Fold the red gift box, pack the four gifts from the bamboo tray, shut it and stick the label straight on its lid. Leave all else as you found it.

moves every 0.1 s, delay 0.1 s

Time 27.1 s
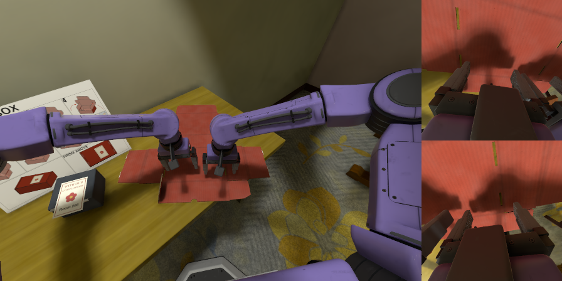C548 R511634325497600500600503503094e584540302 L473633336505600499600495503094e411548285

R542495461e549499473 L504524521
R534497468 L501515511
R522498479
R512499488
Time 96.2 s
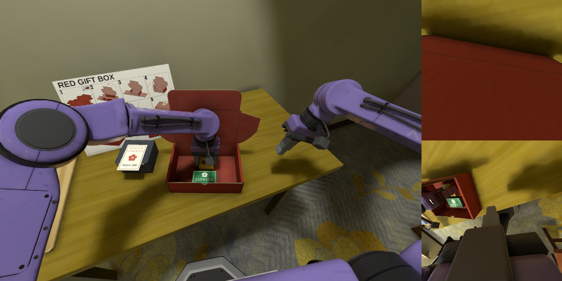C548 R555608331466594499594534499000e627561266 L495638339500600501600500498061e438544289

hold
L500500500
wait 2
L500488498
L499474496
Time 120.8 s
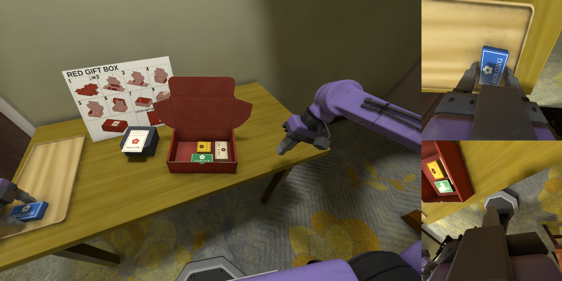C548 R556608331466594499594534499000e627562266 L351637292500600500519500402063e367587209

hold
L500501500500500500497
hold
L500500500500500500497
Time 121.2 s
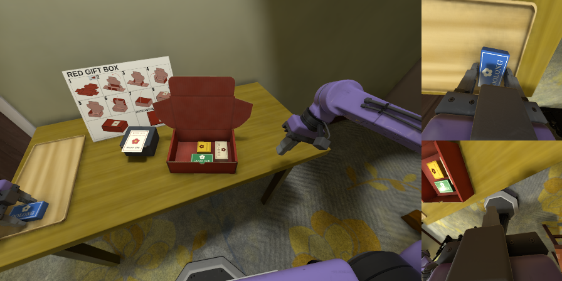C548 R556608331466594499594534499000e627562266 L351638292500600500519500402060e367587209

hold
L500500500500500500497
hold
L500500500500500500497
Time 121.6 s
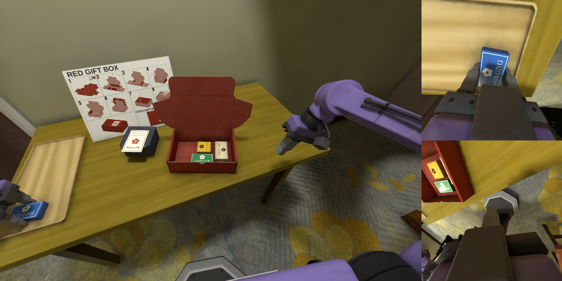C548 R556608331466594499594534499000e627562266 L351638292500600500519500402054e367587209

hold
L500500500500500500497
hold
hold
L500500500500500500497
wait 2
L501487500
L503474501500499500500
L509457504500498500500
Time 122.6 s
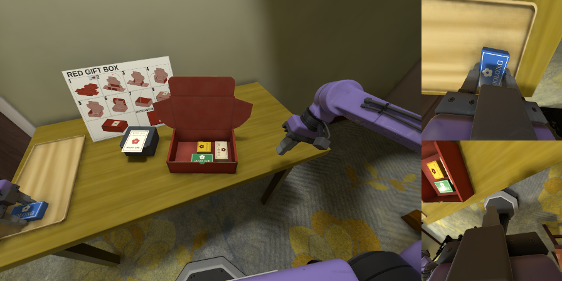C548 R556608331466594499594534499000e627562266 L351637292500600500519500402051e367586209

L518447508500496500500
L531448515500492500500
L544455523500487500500
L555468529499483499500
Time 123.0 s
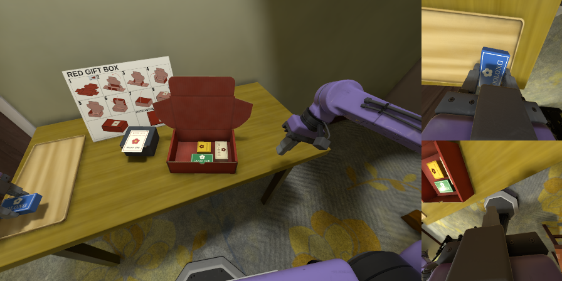C548 R556608331466594499594534499000e627562266 L356622294500600501524501403051e366580213

L562478533499480499500
L566488534499479499500
L568494535500478499500
L569498536500478499500
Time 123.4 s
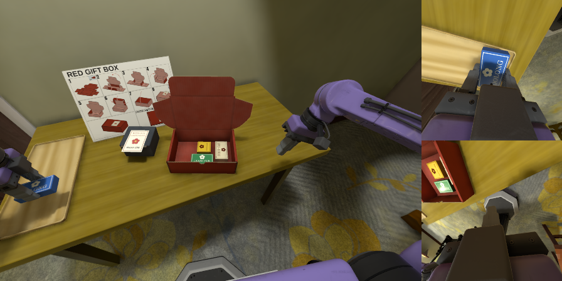C548 R556608331466594499594534499000e627562266 L374615304499600500543500410051e365567223

L570499537500477499500
L570500537500477499500
L569500537501477499500
L569501537501478499500
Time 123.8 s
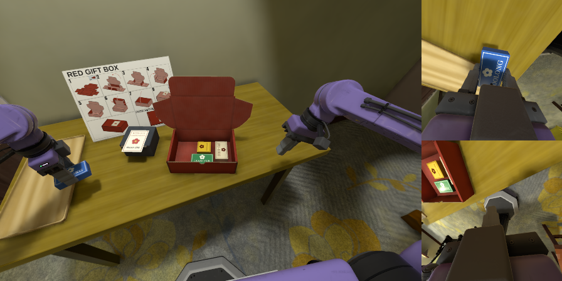C548 R556608331466594499594534499000e627562266 L395614316500600499563500422051e370553239

L569501537501478499500
L570501538500478499500e539470556
L570500538500478500500e543475556
L570500538501478500500e547480554
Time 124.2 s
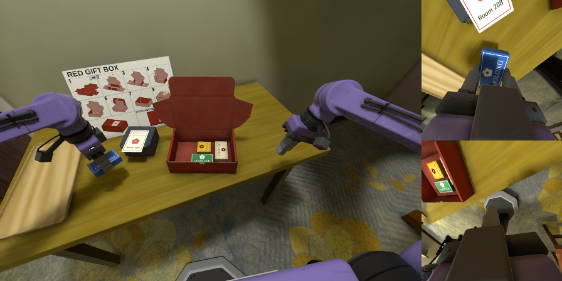C548 R556608331466594499594534499000e627562266 L416614327500600499579500439051e381542256

L569500538501478500500e551483551
L569500538501478499500e554487548
L569500538501478499500e558492546
L570500538501478499500e560496542
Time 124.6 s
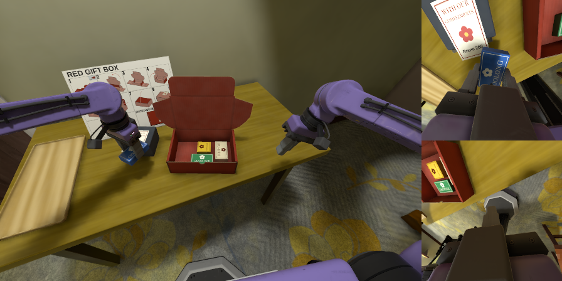C548 R556608331466594499594534499000e627561266 L437615338499600499591500459051e397538271

L570500538501478499500e563501539
L570499539501478499500e566506536
L568499538501478500500e567512533
L560499534501480500500
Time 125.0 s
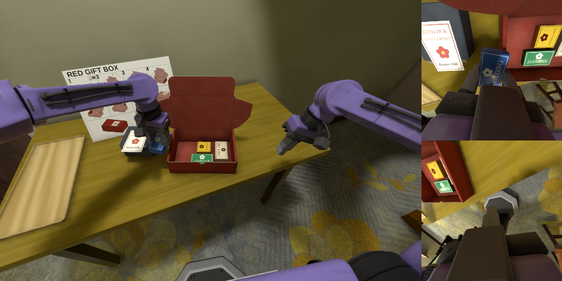C548 R556608331466594499594534499000e627561266 L458614349500600499598500481051e417539283

L550499528501484500500
L533499518501489499500
hold
L506499505
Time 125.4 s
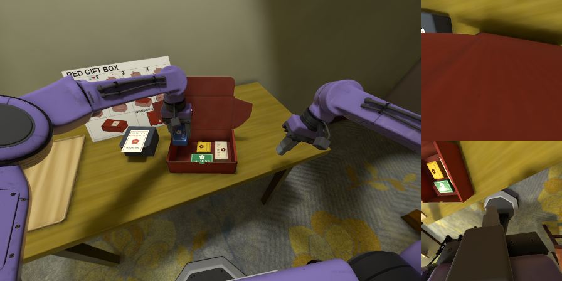C548 R556608331466594499594534499000e626561266 L473614357500600499600500497051e430543288

hold
L500500501501500500500
hold
hold
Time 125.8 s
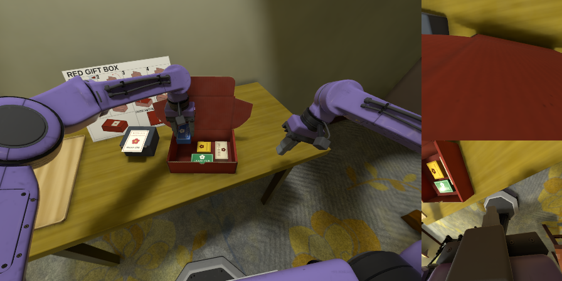C548 R556608331466594499594534499000e627562266 L474615358500600500600500499051e430543288

L499510500
L499522500
L499539500
L500550500
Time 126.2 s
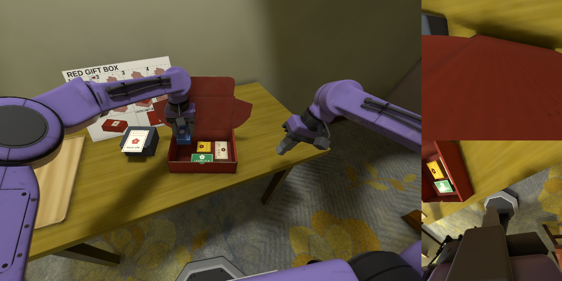C548 R556608331466594499594534499000e627562266 L474618358500600500600500499051e430544289

L500551500e501523509
L500545500e500522508
L499532500
L499520500
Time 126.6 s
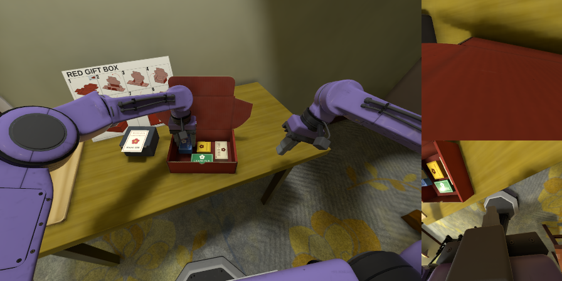C548 R556608331466594499594534499000e627561266 L474632358500600500600500499052e431551291

L500514500
L500512499500500501510
L500513499500500501505
hold
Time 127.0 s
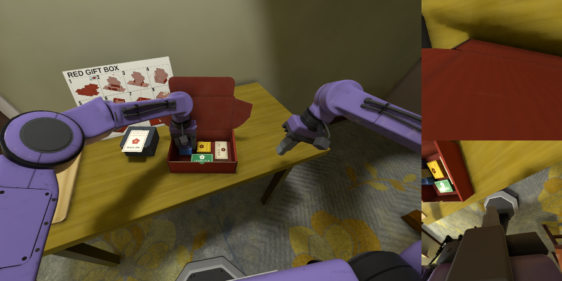C548 R556608331466594500594534499000e627562267 L474637358500600500600500499062e431553293

hold
hold
hold
hold
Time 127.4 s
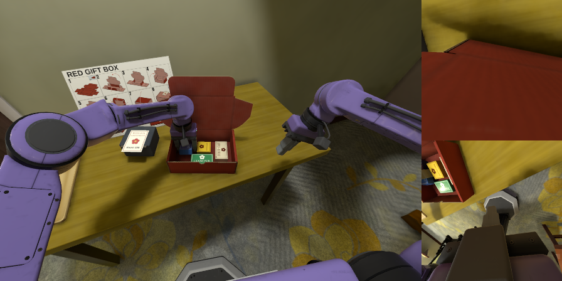C548 R556608331466594499594534499000e627562266 L474638358500600500600500499057e431553292

hold
hold
L500494500
L500489500500500500497
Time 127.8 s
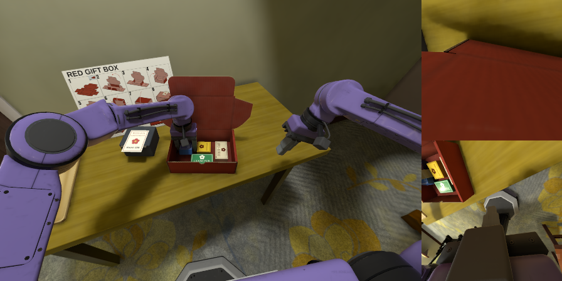C548 R556608331466594499594534499000e627562266 L474638358500600500600500499057e431553292

L500489500
L500492500500500499497
L500497500500500499497
hold
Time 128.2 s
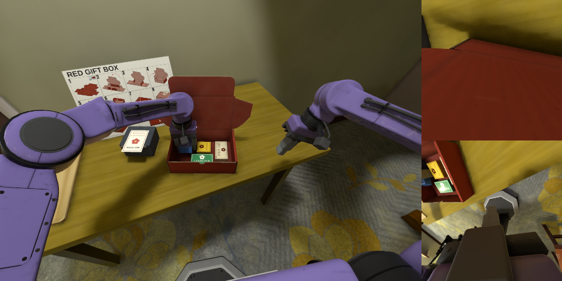C548 R556608331466594499594534499000e627562266 L474635358500600500600500499056e431551292

hold
L500499499500500500497
hold
hold
L499500500
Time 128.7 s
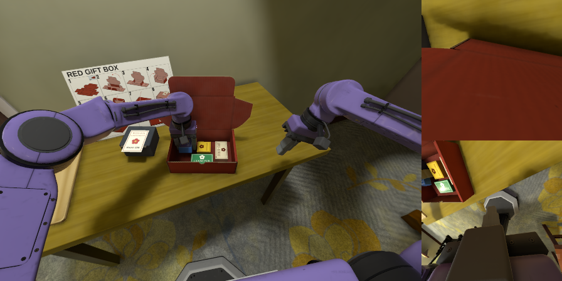C548 R556608331466594499594534499000e627562266 L474635358500600500600500499056e431551291

hold
L500500500500501500500
L500499500500506500500
L499499501500511500500
L499498501500515500500
L498499502500516500500
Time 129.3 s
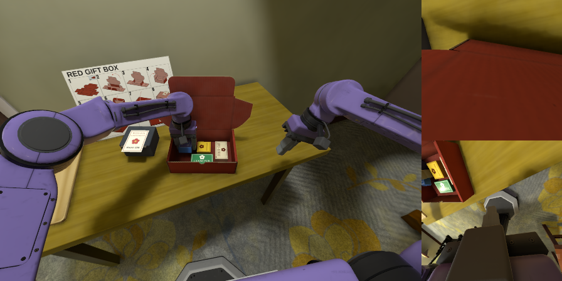C548 R556608331466594499594534499000e627562266 L473635358500600500600500493056e430552292

L499502501500513500500
L499507501
L500510501
L500512501
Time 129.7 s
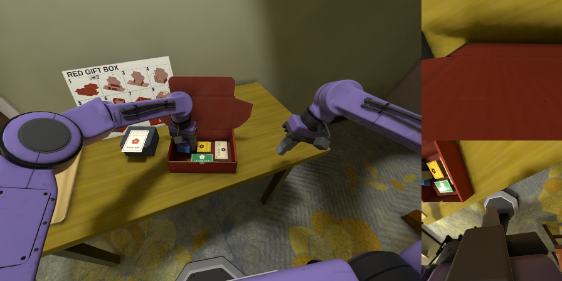C548 R556608331466594499594534499000e627562266 L473636359500600500598500480056e430553292

hold
L500506500
L500503500500500500510
hold
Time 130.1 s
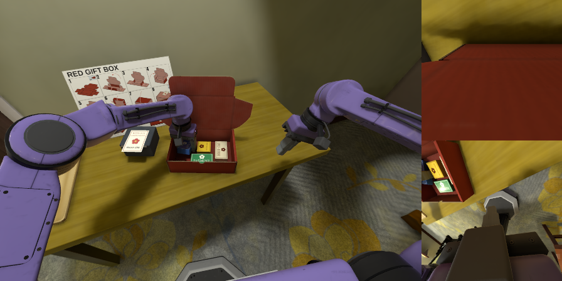C548 R556608331466594499594534499000e627562266 L473638359500600500598500479057e430554293

hold
hold
L499500500500500500497
hold
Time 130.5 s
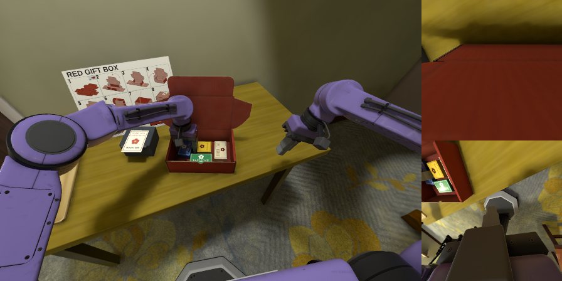C548 R556608331466594499594534499000e627562266 L473638359500600500598500479066e430554292

L499500500500500500497
L500500500
L500500500500500500497
hold
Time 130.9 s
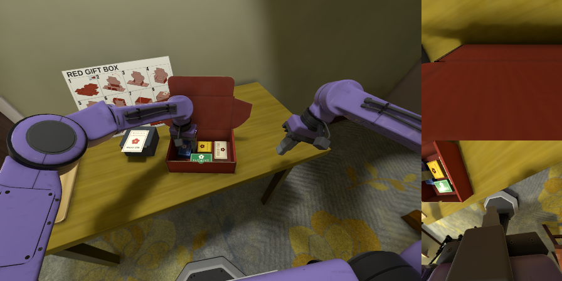C548 R556608331466594499594534499000e627562266 L473638359500600500598500479056e430554292

hold
R497497508500500501500 L500488499500497500500
R494494517500500502500 L500474498500494500500e496487496
R492491524 L500454497500490500500e495477492
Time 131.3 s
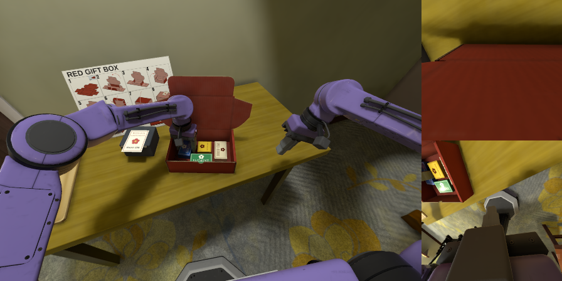C548 R555608333465594499594535499000e626560267 L473636358500600500598500482056e430553292

R491490527501501503500 L498442495500488499493
R491490528501501503500 L491438495500487497500
R491490528501501503500 L481443495499489494482
R491490528501500503500 L465454495499492489500
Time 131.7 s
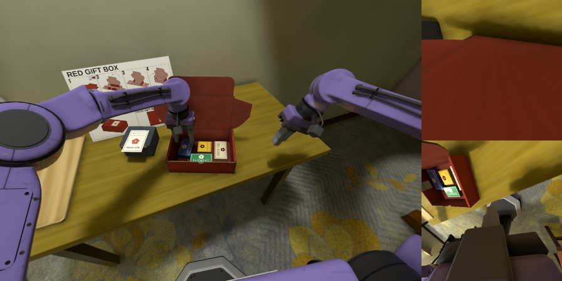C548 R553605341463593500593537499000e621552273 L471619357502600501600498494031e426543288

R490490529501500503500 L450466496498496484483e443492479
R489490529501500503500 L439474496499498480500e432503477
R489490529500501503500 L435478497499500478486
R490490528500501503500 L439478503499500478500
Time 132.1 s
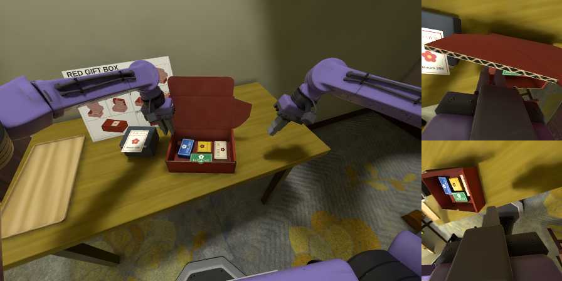C548 R550602350460592500592540499000e616547279 L455609356520598500598480498000e409542281

R491490528501501503500 L447476511499500479500
R492490528501501503500 L461472526499500482500
R492490529501500503500 L473469539500500485500
R492491529501500503500 L485471544500500489500
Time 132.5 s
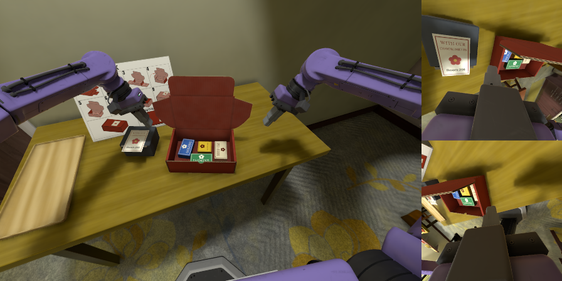C548 R547599358457590500590543498000e611544285 L441601362540592499592460498000e402548281

R492491529501500503500 L493475541500500492500
R491490528501501504500 L498484528500500495500
R491490526
R493492519 L501496505
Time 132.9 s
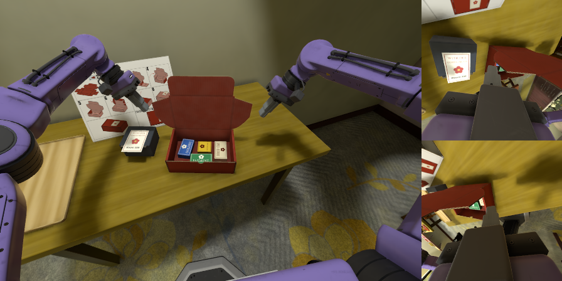C548 R544596367454589501589546498000e604543290 L439595372547588499588453498000e415555289

R495495511
R498498505500500501500
hold
hold
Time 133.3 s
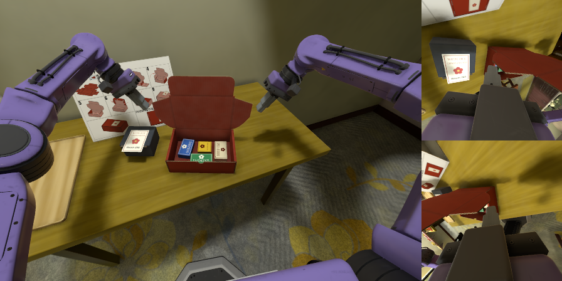C548 R543595370453588501588547498000e602543292 L439594372547588499588453498000e416555289

R500500500
R499500500 L501500500
R495500503e497502504 L505500502
R491500507e493503508 L510500505
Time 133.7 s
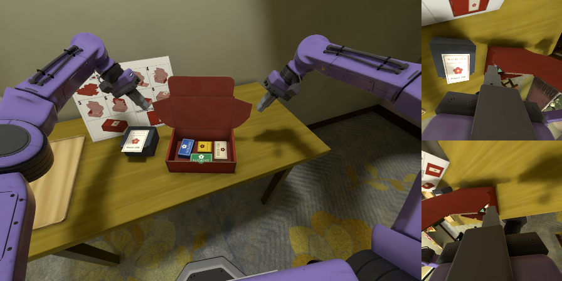C548 R543595370453588501588547498000e602543292 L440594372547588499588453498000e416555290

R489500507 L512500505
R489501505 L512500504
R491500502 L509500501
R491499499 L508500499
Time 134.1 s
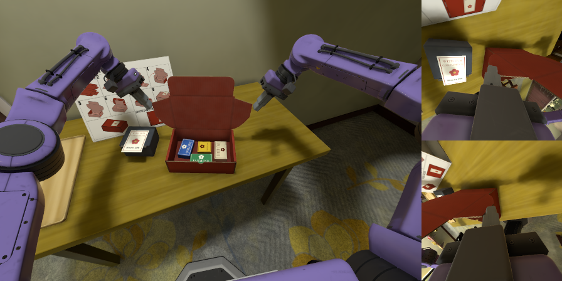C548 R540595372453588501588547498000e600543294 L443595374547588499588453498000e420556291

R494499495 L506500495
R495499490 L506500490
R495499485 L506500485500500499500
R494499481 L507500481
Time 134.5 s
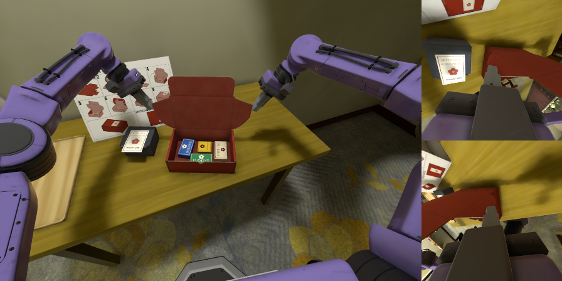C548 R539595370453589501588547498000e601543293 L444594372546589499589454498000e415553288

R491499476 L509500476
R489499473 L512499472e467484478
R484499470 L517499469
R479499470 L521499468
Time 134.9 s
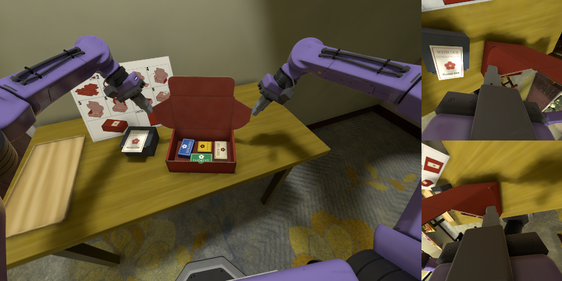C548 R536595363453588501588547498000e604542290 L446594365546589499589454499000e405547282

R475499472 L525499471
R472499476 L528499474
R469499482 L530499480
R468499487 L532499486
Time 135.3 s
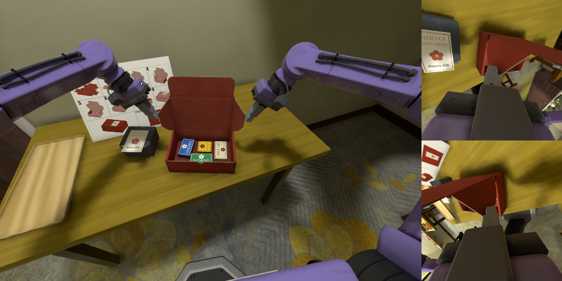C548 R528595355453588501588547498000e605539287 L454594356547588499588453498000e401543277

R470499493500499500500e487495508 L530499492
R474499497 L526499496
R481499500 L519499499
R490499501 L510499501
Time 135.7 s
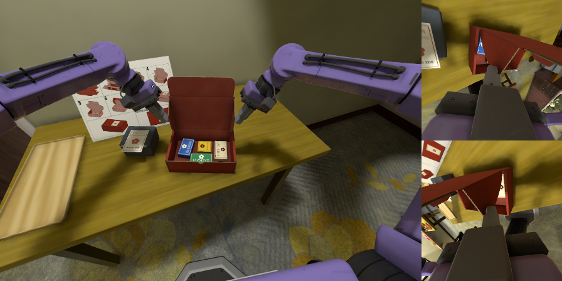C548 R520594354454589501589546499000e600537290 L462594355547588499588453499000e403541278

R509499505 L491499505
R529500509 L471500511
R545500516 L455500518
R551501522 L450502524
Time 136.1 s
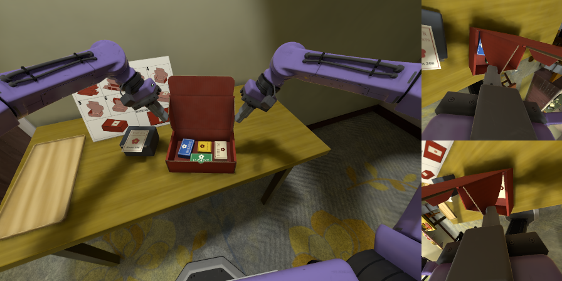C548 R526594356453588501588547499000e602539289 L457594358547588499588453498000e403543279

R541501526 L461502527
R527502525 L475502525
R513501518 L488501518
hold
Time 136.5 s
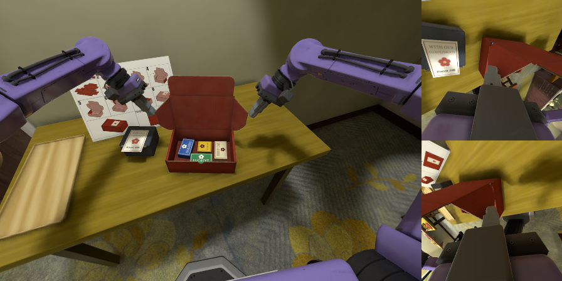C548 R536595363453588501588547499000e603541290 L447594365547588499588453498000e406547282

hold
hold
hold
hold
R490498508e491501509 L510497509
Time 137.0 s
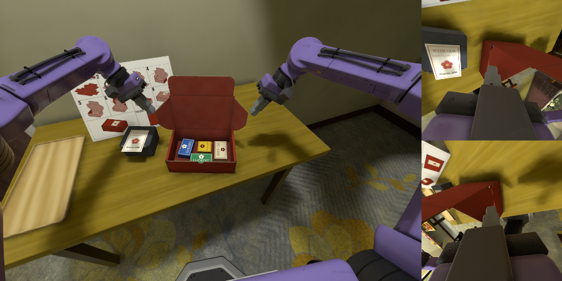C548 R536594364453588501588547499000e603541290 L446594366547588499588453498000e407548283

R479495515 L521495515
R468495516 L532495515
R464497511500501500500 L536497510
R468499505 L531499504
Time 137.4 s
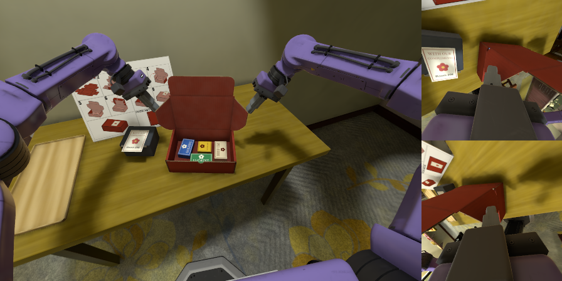C548 R530594368453588501588547499000e596540295 L452593369547588499588453498000e415549287

R476499500 L523498500
R482499499 L517498499e504501502
R486499499 L514499498
R490500495 L510500494
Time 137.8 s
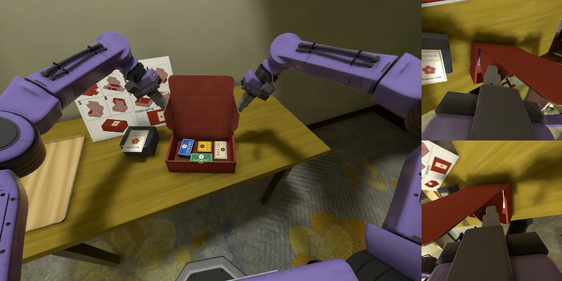C548 R523593369454589501589547498000e593539297 L460593370547588499588453498000e418549288

R494501488 L506501488
R496504480 L505503480
R496506474e516501489 L504506474
R496510470 L504510469
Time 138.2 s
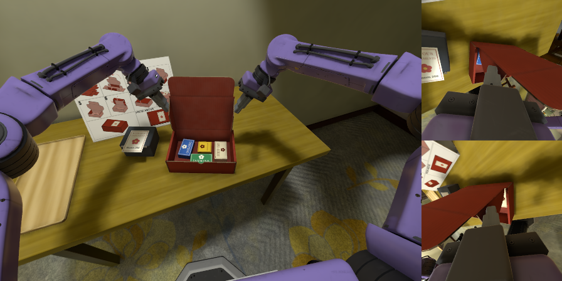C548 R522594365454589502589546498000e595538295 L460593367546589500589454499000e412547285

R496514468 L504514467
R496519467499499501500 L504519467
R496523468 L504523467
R496528470 L504528469
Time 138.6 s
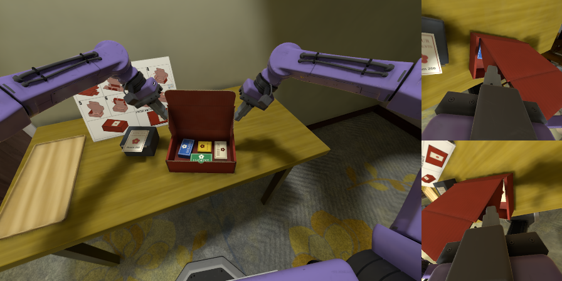C548 R521596357454589503588547498000e601539291 L460596358546589501589454499000e403543280

R496531473 L504531472
R496534476 L504534475
R496535479 L504535478
R497534482e508510500 L504535482e487510495
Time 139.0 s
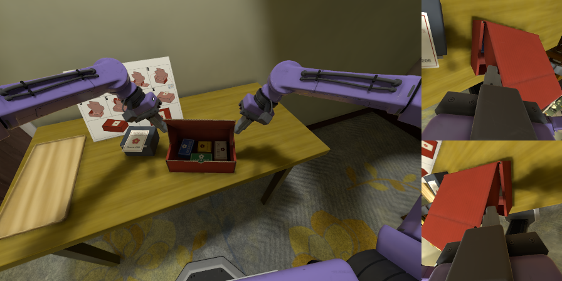C548 R521604348453588502588547498000e605540288 L460604349546589500589454498000e397543275

R497532486e506511502 L504532486
R497526490 L504526490
R499519494 L502519495
R507511497 L494511498
